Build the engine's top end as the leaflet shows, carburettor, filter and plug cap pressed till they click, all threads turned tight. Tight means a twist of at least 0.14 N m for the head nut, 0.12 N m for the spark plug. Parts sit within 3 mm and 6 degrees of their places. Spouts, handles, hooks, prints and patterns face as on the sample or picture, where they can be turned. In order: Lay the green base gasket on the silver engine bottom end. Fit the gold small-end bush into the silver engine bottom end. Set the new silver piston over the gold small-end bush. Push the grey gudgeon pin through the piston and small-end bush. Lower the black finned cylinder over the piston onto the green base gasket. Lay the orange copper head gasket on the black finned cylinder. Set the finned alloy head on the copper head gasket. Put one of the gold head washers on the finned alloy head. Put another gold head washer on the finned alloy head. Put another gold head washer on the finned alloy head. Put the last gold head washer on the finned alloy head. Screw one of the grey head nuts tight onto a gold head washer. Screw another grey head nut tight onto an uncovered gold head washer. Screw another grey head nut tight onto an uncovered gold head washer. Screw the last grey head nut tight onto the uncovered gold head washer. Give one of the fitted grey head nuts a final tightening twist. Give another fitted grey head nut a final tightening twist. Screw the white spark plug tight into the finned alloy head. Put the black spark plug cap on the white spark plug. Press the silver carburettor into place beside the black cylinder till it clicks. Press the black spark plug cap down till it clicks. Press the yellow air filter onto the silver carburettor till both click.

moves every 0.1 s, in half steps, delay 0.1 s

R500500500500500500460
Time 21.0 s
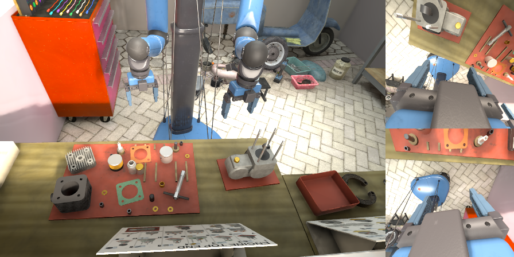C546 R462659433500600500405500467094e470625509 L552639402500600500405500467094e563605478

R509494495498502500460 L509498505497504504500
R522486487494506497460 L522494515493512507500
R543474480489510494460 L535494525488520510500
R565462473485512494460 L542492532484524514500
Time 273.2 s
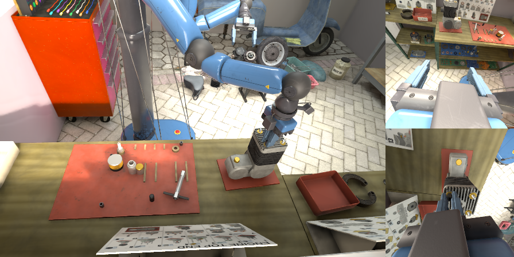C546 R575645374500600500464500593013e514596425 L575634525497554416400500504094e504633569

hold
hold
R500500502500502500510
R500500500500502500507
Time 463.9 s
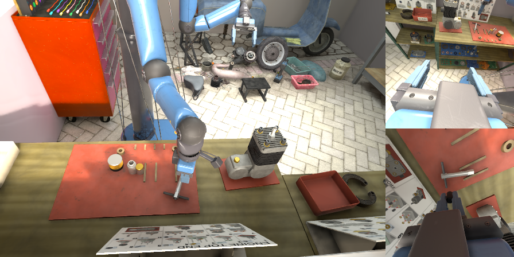C546 R510668353499600500519500598016e477618425 L575634525497554416400500504094e504633569

R583446524
R583446526
R583448526
R583450528502498498500
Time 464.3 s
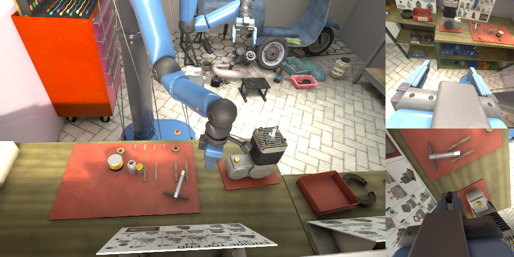C546 R529656358499600500518501598016e486615425 L575634525497554416400500504094e504633569

R583448530
R582448532
R582450534
R582450534
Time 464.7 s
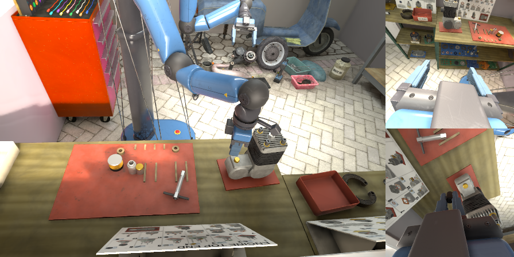C546 R548645365500600500517500599016e497609424 L575634525497554416400500504094e504633569

R582450536500498500500
R580454536
R574456535498500498500
R564460534
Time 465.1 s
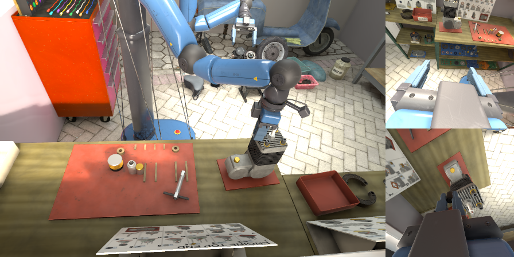C546 R566635373499600500516500599016e508601424 L575634525497554416400500504094e504633569

R554466530
R545474525
R536480519500498498500
R521494511502498500500
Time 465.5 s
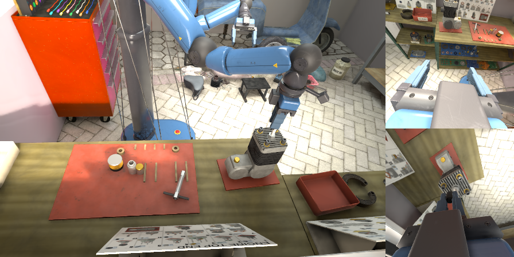C546 R577628380500600499516501599016e516595426 L575634525497554416400500504094e504633569

R507506505
hold
hold
hold
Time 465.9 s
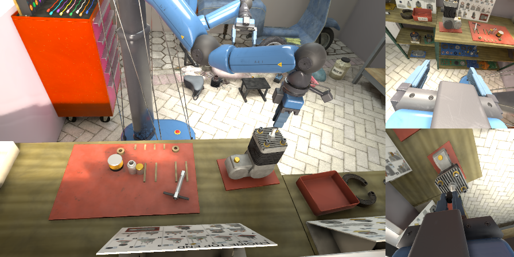C546 R579628381500600500516500599016e518593426 L575634525497554416400500504094e504633569

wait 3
R500500500
hold
hold
R507504507
R512508514
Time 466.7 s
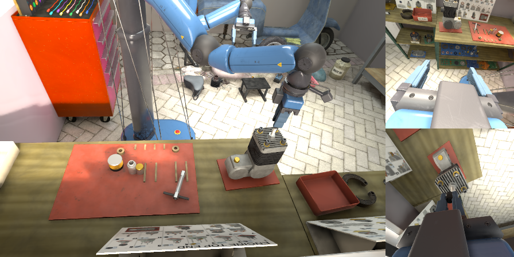C546 R579628381500600500516500599016e518593426 L575634525497554416400500504094e504633569

R508510511
R503510505
R502510502
R500510500
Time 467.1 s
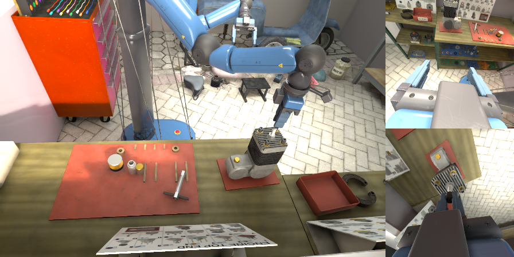C546 R581630383500600500516500599016e519593428 L575634525497554416400500504094e504633569

R498510500
R500514500
hold
hold
